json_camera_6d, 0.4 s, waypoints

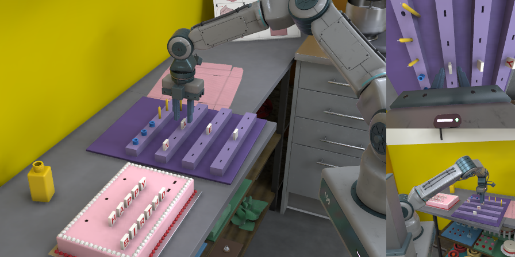R -28 -33 1517, 0 86 50, 93 19 -33, 30. Base. Camera 804, 0 -86 -50
{"arm": {"position": [-0.028, -0.033, 1.517], "rotation": [0.378, -0.467, 0.799, 0.926, 0.188, -0.327], "gripper": 0.030}, "base": [0.000, 0.000, 0.000]}

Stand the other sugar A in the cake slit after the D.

{"arm": {"position": [-0.029, -0.019, 1.526], "rotation": [0.376, -0.470, 0.799, 0.927, 0.192, -0.323], "gripper": 0.030}, "base": [0.000, 0.000, 0.000]}
